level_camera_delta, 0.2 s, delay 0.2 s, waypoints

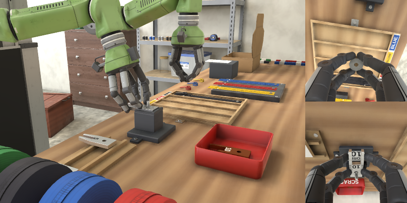R -44 213 698, 33 93 -16, 44 0 90, 27, tips 19 -21 147, 18 23 147, -18 17 147, -18 -18 147. L 102 176 847, 0 100 0, -93 0 37, 1, tips 19 8 146, 18 -9 146, -18 -8 146, -18 8 146. Base. Camera 289, 0 29 96, 100 1 0

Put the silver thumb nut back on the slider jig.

R490468482500500499515t500491500i500509500m500512500r500488500 L494500491500501500499t499500500i500501500m500500500r500500500 B500500500
